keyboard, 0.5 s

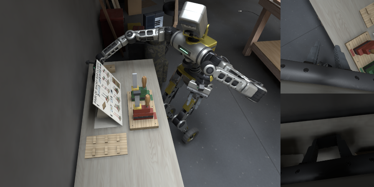R -401 1078 1174, -41 91 -10, -23 0 97, 43. L 270 771 627, -25 91 -34, -81 0 58, 35. Base. Camera 1102, 0 74 68, 100 1 0

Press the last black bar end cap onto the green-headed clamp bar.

R> d61 r72 w11 q10 x10
